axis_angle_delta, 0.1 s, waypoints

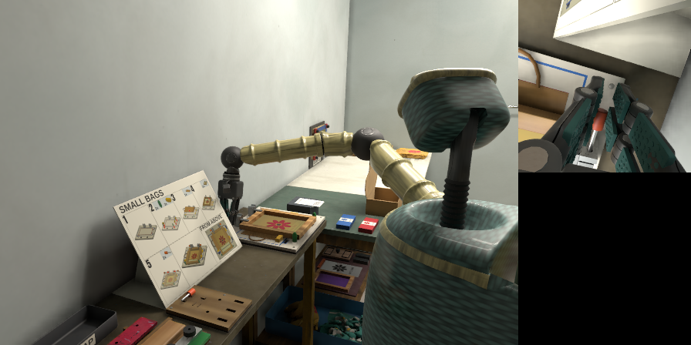R 859 -139 49, -7 19 -98, 95 31 -1, 15. Camera -182 784 595, 67 -70 -25, -72 -69 -1

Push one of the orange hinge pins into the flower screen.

position: 0.3 -0.9 0.1; rotation: -0.67 -0.68 -0.30 0.2; gripper: 0.0
